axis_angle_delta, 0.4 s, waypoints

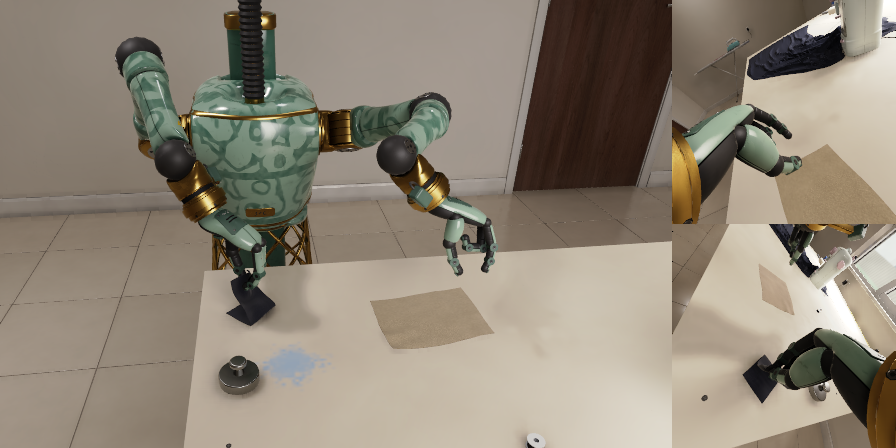R 447 -26 56, 0 0 -100, 56 83 0, 0, tips 15 34 104, 18 45 104, 3 46 105. L 497 304 84, 32 8 -94, 11 -99 -5, 15, tips 11 -20 104, 18 -59 105, 5 -37 58. Camera 1127 -3 505, -87 14 -47, 15 99 2

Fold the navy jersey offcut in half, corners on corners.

right position: 3.3 3.0 0.7; rotation: -0.01 -0.02 -1.00 14.3; thumb: 0.0 0.7 -0.2; index: -0.1 -0.5 -0.2; middle: 0.0 0.0 0.0
left position: 0.0 0.0 0.0; thumb: 0.0 0.0 0.0; index: 0.0 0.0 0.0; middle: 0.0 0.0 0.0
